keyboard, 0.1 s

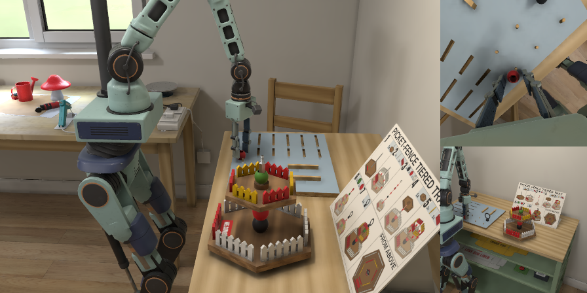R 61 646 1411, 0 100 1, -62 1 -78, 45. Base. Camera 701, -1 41 91, 100 2 0

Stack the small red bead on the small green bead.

> f4
